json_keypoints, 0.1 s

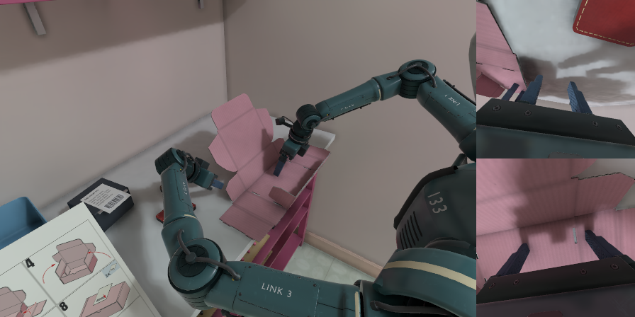R 556 -151 797, 28 7 -96, 22 -97 0, 110. L 633 113 824, 14 -64 -75, 98 20 1, 50. Base. Camera 115 467 1359, 60 -54 -58, -68 -73 -2
{"right": {"points": [521.9, -159.3, 911.9, 541.0, -88.1, 797.0, 570.1, -214.8, 796.9]}, "left": {"points": [616.6, 189.8, 914.8, 667.6, 120.0, 824.4, 598.9, 105.6, 824.0]}, "base": [0.0, 0.0, 0.000]}

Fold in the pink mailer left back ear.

{"right": {"points": [520.4, -160.5, 899.7, 537.1, -89.5, 784.4, 566.1, -216.2, 783.9]}, "left": {"points": [617.0, 189.2, 913.8, 668.2, 119.9, 823.2, 599.5, 105.3, 822.8]}, "base": [-0.1, 0.0, 0.000]}
